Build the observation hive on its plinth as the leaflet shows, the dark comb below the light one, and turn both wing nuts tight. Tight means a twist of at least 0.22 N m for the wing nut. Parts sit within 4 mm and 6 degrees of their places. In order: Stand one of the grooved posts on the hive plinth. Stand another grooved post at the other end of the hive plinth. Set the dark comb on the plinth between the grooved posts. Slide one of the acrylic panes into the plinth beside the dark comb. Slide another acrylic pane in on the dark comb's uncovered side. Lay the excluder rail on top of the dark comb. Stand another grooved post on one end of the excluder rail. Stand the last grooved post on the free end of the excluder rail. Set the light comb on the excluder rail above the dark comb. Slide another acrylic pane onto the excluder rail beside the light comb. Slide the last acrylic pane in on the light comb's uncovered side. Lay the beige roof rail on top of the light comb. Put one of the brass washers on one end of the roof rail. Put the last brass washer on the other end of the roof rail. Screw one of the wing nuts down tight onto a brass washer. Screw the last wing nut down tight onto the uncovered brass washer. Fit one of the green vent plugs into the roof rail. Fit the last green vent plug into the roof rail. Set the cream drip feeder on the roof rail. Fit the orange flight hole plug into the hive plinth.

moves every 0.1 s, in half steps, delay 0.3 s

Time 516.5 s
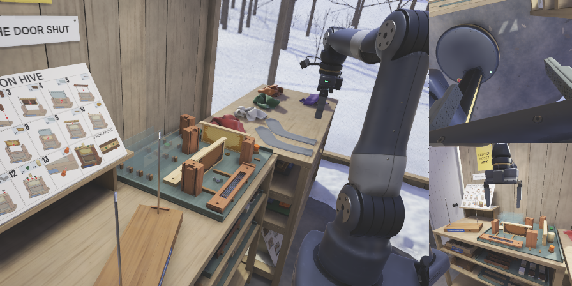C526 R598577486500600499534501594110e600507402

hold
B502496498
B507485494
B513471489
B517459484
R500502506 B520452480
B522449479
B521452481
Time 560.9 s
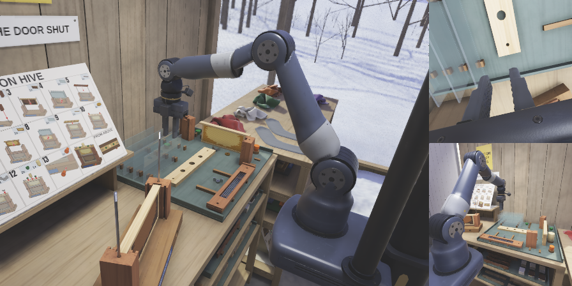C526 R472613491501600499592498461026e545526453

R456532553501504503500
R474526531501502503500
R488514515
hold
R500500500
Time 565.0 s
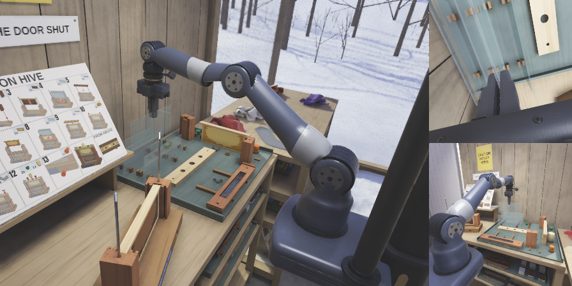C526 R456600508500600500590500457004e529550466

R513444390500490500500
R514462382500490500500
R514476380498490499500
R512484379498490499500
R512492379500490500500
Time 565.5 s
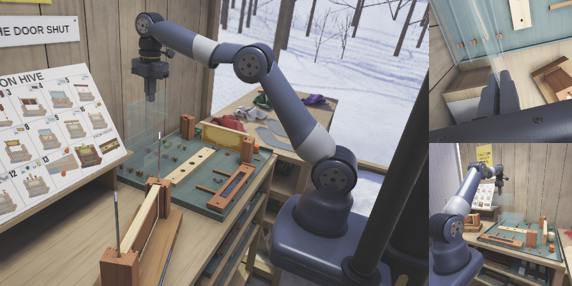C526 R458580483500600500593500464004e534535453

R513496377500490500500
R516502376497490501500
R515508378497488501500
R512514379500488500500
R512520379500490500500
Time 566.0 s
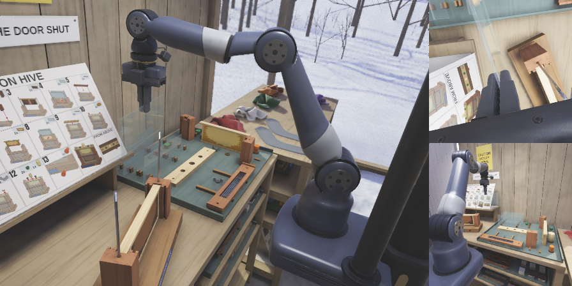C526 R461577449501600500596499473004e543523437

R514524380498490499500
R513526384498490499500
R512528394500492500500
R512528405500492500500
R510522429497494501500
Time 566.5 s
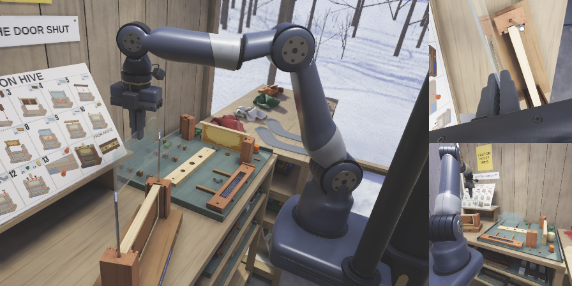C526 R464583415501600500599499483004e548520424

R506520458497496501500
R504522482
R501524496
R502514501
hold
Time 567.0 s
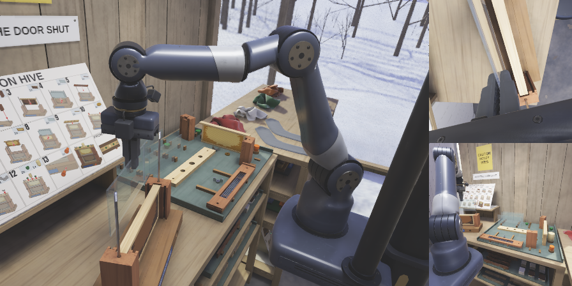C526 R466591395500600500599500489004e547521415

hold
hold
hold
R503498503
hold
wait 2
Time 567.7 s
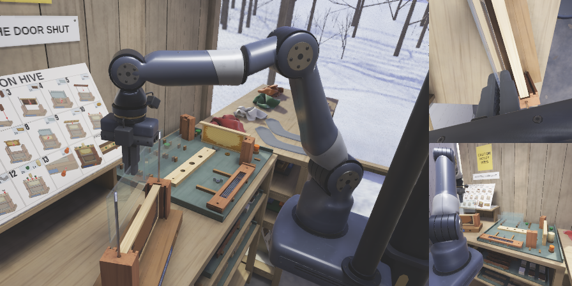C526 R466593395501600500599499489004e547521415

R501504503498498499500
R501510503496498501500
R503512503496500501500
R503508503
R504508501
R503506503
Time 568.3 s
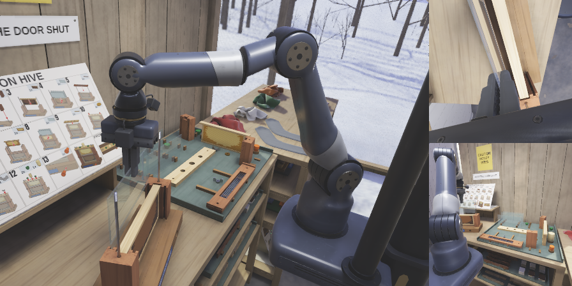C526 R465595395500600498599499490004e547521415

R502502505
R501500509
R502502505
R504506501502500501500
R503506497504500499500
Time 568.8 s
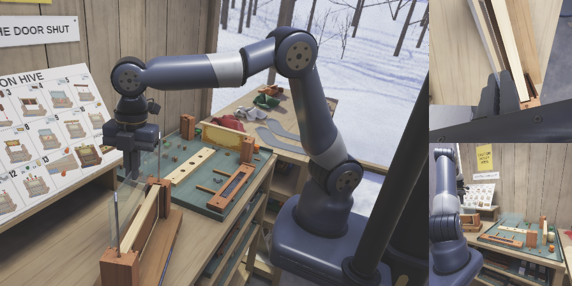C526 R466597396501600497599499490004e547521416

R501504496504500499500
hold
hold
hold
R503516499
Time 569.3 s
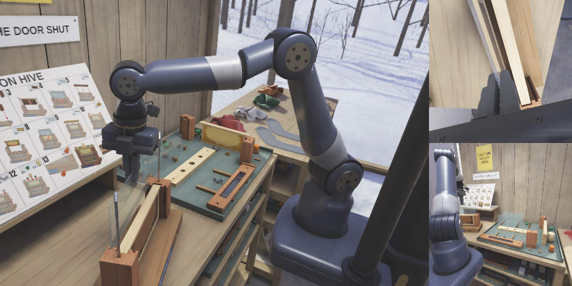C526 R466599395501600500599499490004e546522415

R503536499
R502560501
R502574501
R502574501
R502564501
R502550501
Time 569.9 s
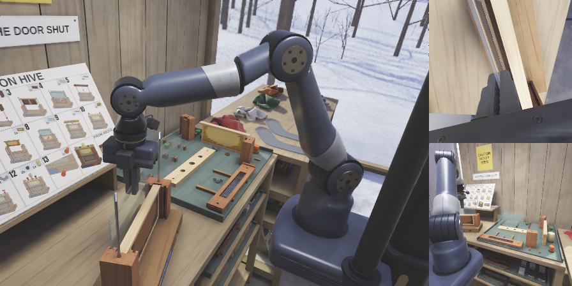C526 R466610395501600500599499490004e544523414

R502536501
R502524501
R501514503
R503506503
hold
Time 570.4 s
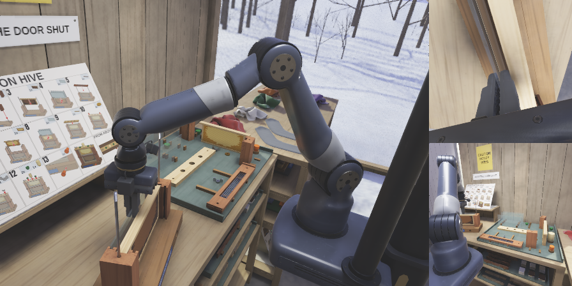C526 R465625395501600500599499490004e539527413

hold
R499498502
R497500501500500500510
R497500501500500500509
hold
hold
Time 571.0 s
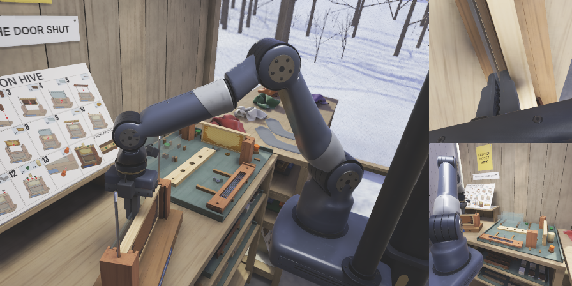C526 R465626395501600500599499490004e538528413

hold
hold
R502480501
R502458501
R502434501499502502500
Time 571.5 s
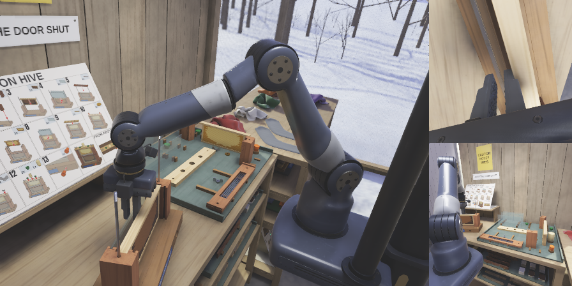C526 R465626395501600500599499490013e538528413

R502418505
R501398522501504504500
R501388540500508511514
R500394566502508518500
R499408589503508522500
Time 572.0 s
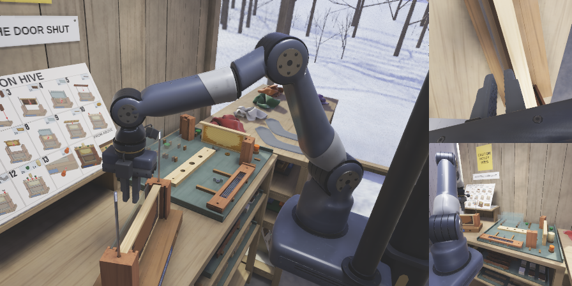C526 R465611396500600500599500489013e542525414

R495424604503508527500
R495438613505508529500
R496452619505510529500
R498464626504510525500
R499480629504510518500
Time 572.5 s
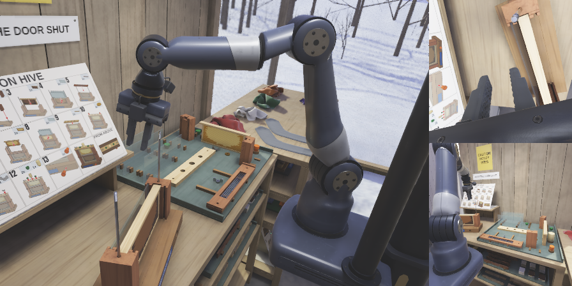C526 R463585418479598502596521481027e557515423

R501496630502510511500
R503516626502510501500
R505532627500510494500
R503548618498508487500
R507560615496508482500
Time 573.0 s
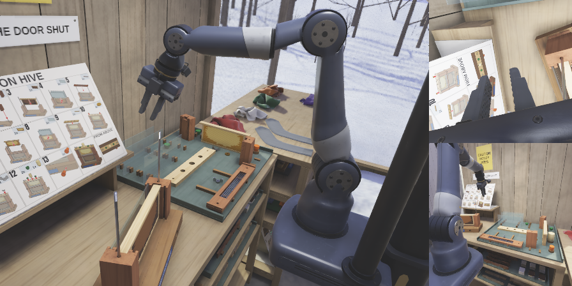C526 R463580453464593507589537473027e567511432

R509568609493510477500
R511574603492510474500
R509580596492508474500
R510586592493508477500
R508590579494508481500
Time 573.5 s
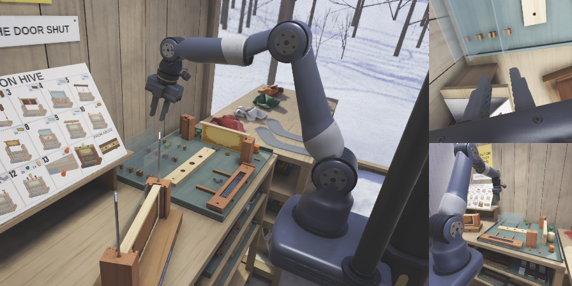C526 R464595484480598506591521464027e553518445

R507586560495506485500
R506568536497504490500
R505546517499504496500
R501520503
R502506501
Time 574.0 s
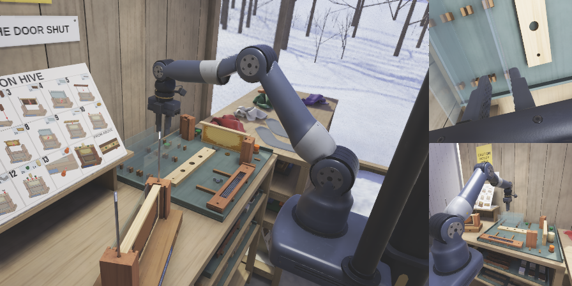C526 R466619505499600499590500457027e537537462

R503500499
hold
hold
hold
R501498498
hold
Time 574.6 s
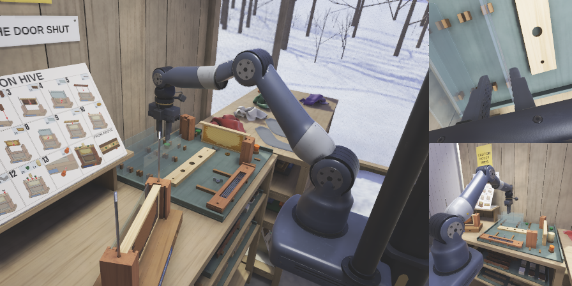C526 R466623506500600499590499456027e535540464

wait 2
R503512497
R505528498
R505542498
R503544499
R500534500
R499520502
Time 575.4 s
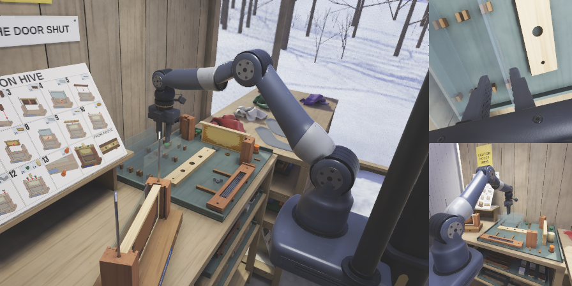C526 R466627506500600499590499456027e535541465

R502510501
hold
hold
R500498500500500500474
hold
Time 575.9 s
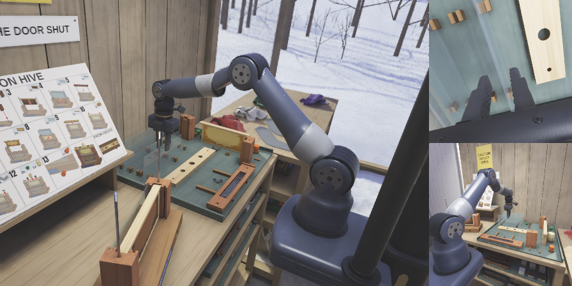C526 R466635506500600499590499456027e533544466

hold
hold
hold
hold
hold
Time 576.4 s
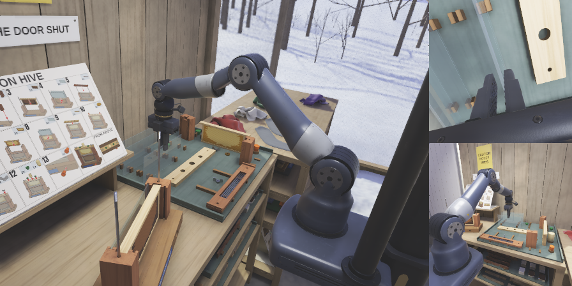C526 R466635506500600499590499456008e533544466

hold
R503482499
R503468499
R502458501
R503458499
R510462491500498500500
R518468479
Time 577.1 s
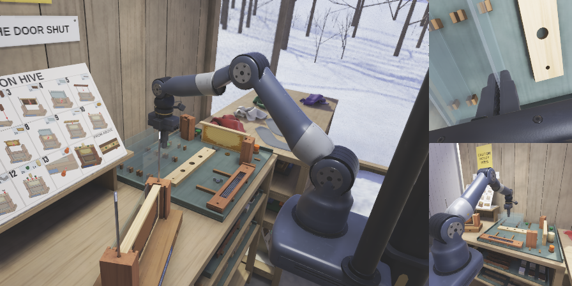C526 R466631506500600499590499456004e534543465

R539470456500496500500
R555466434500494500500
R569460418500494500500
R576460410500494500500
R579462407500494500500
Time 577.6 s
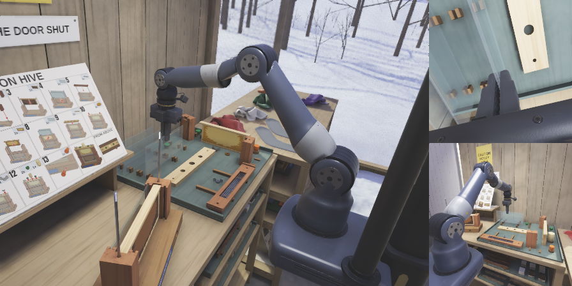C526 R470623501500600499591499458004e539535461

R580462403498494499500
R580462403499494497500
R579462402499492497500
R571462400498492499500
R563460397498492499500
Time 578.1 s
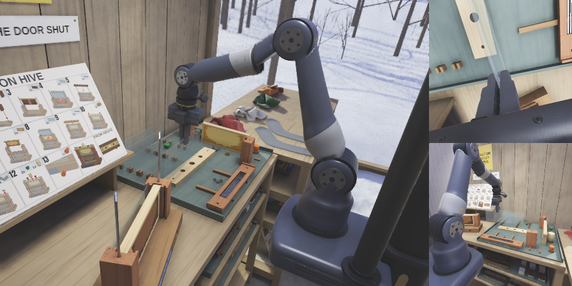C526 R490612476500600500593500463004e559515444

R547460389500492500500
R528462385498490499500
R502462380498490499500
R475464383498490499500
R450468387498490499500
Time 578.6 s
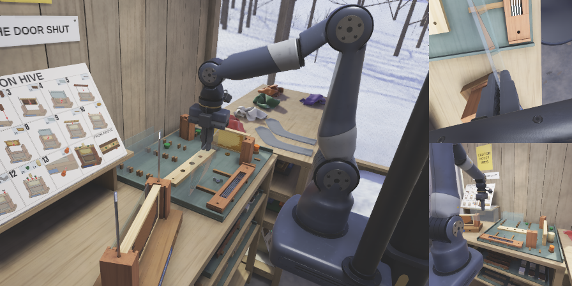C526 R508602448500600500596500471004e582507430

R430474397498490499500
R417478403498490499500
R414480406498490499500
R418484412499490502500
R426488421499492502500
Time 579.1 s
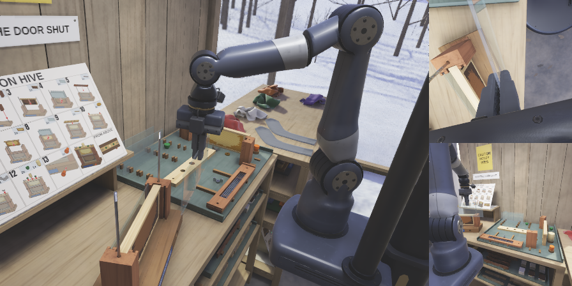C526 R500593417501600500598499480004e579507425

R446494443497494501500
R466502465497496501500
R484514486
R497522497500498500500
R502516501
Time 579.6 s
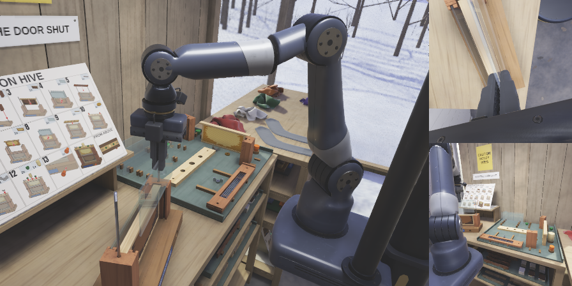C526 R480590395501600500599499488004e559514417

hold
hold
hold
hold
hold
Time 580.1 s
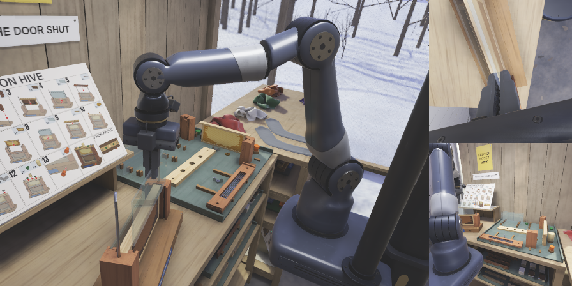C526 R477594393501600500599499489004e556515416

R502498505
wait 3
R502502501497500501500
R502508501495500502500
R502510501497500503500
R502510501
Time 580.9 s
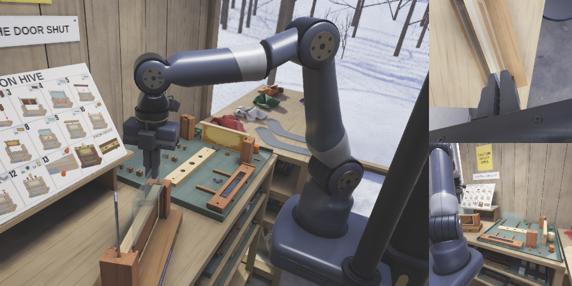C526 R477594394501600500599499489004e557515416

R501508503
R502506505
R504504508
R504502508
R502502505
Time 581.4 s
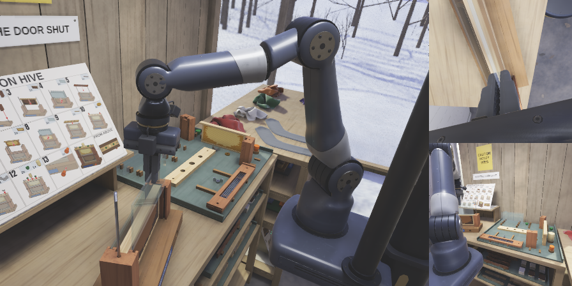C526 R477597394499600498599500489004e557515416

R501504503503498499500
R503504499504498499500
R501504496504500501500
hold
hold
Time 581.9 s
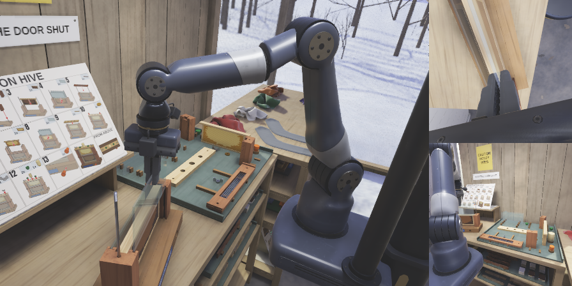C526 R477599394500600498600500490004e556516416

hold
R502516501
R502538501
R502560501
R504574501
R504576501
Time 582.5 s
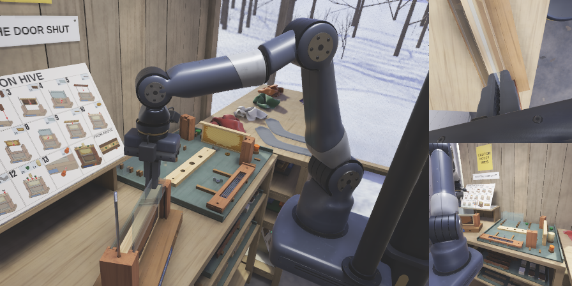C526 R477602394500600500599500490004e556516416

R504566501
R504552501
R501536503
R502524501
R504514501
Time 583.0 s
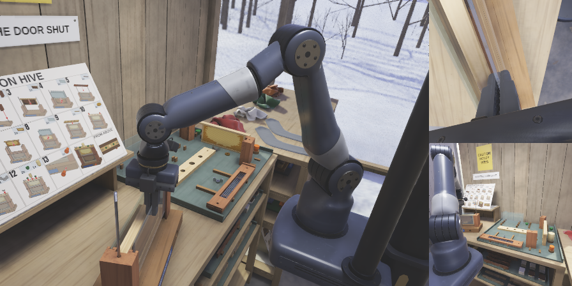C526 R478621393499600500599501490004e549520414

R504506501
hold
hold
R504500501
R506500500501500498510
R506500500501500498509
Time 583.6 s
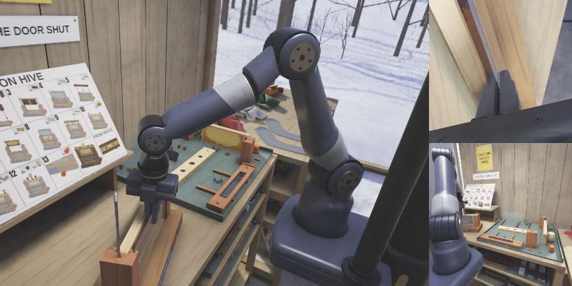C526 R478626394499600500599501490004e547521413

R504500501
hold
hold
hold
R502480501
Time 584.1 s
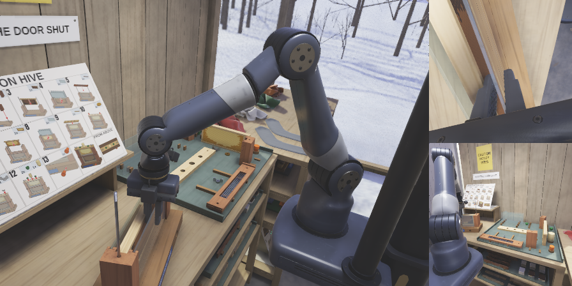C526 R478627393500600500599500490013e547521413

R502462501
R502454501
R504456506
R515466522500504500500
R528476542500506500540
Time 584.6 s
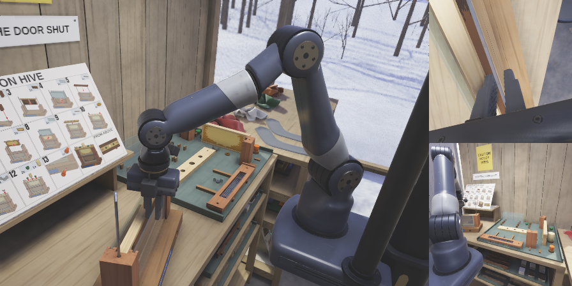C526 R478621393500600500599500490013e549520413

R545482566500508500540
R559480591500510500540
R568482602500512500540
R569486605500512500540
R571492607501512498536
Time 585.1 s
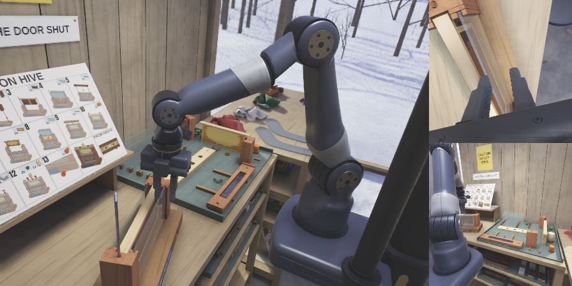C526 R486614405500600500599500485031e557515418

R571500607501512498500
R572508608501512498500
R571516607503512499500
R567526604502512501500
R567532604500512500500
